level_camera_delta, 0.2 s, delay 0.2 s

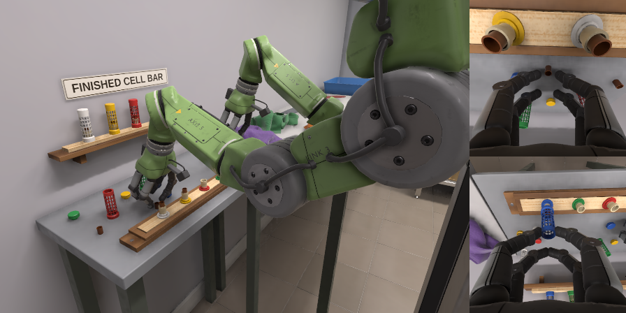R -16 264 804, -30 94 17, -54 -2 -84, 15, tips 18 -14 145, 18 17 146, -18 5 141, -18 -4 141. L -215 360 615, -29 94 19, -54 0 -84, 20, tips 19 18 146, 18 -18 146, -18 -18 146, -18 18 146. Base. Camera 1191, 0 38 92, 100 1 0

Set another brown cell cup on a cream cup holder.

R500520500500500500486t500510496i500483494m500489495r500511495 L501506500500500500490t500494500i500505500m500505500r500494500 B500500500
